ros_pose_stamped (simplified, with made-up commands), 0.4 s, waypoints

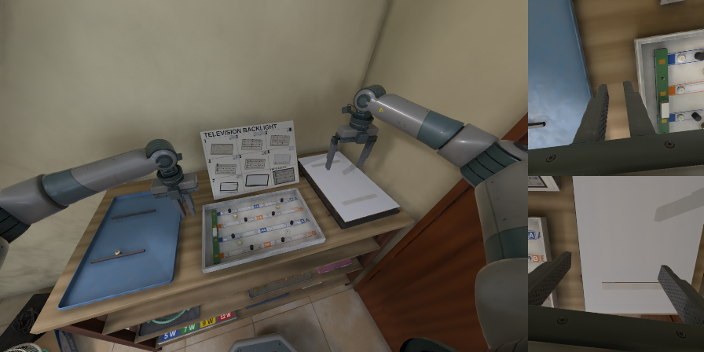R 660 -415 174, 0 0 -100, 0 -100 0, 128. L 579 212 77, 0 0 -100, 12 -99 0, 23. Base. Camera 140 -12 611, 75 -10 -66, -14 -99 0
right_pose: {position: {x: 0.6602, y: -0.4146, z: 0.1737}, orientation: {x: -1.000, y: 0.000, z: 0.001, w: 0.001}}
right_gripper: {position: 0.1280}
left_pose: {position: {x: 0.5794, y: 0.2115, z: 0.0766}, orientation: {x: 0.998, y: 0.058, z: 0.000, w: 0.001}}
left_gripper: {position: 0.0227}
base: {forward: 0.0000, left: 0.0000, turn_left: 0.000}

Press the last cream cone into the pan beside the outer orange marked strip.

right_pose: {position: {x: 0.6602, y: -0.4144, z: 0.1736}, orientation: {x: -1.000, y: 0.000, z: 0.001, w: 0.001}}
left_pose: {position: {x: 0.5592, y: 0.3875, z: 0.0769}, orientation: {x: 0.998, y: 0.059, z: -0.001, w: -0.001}}
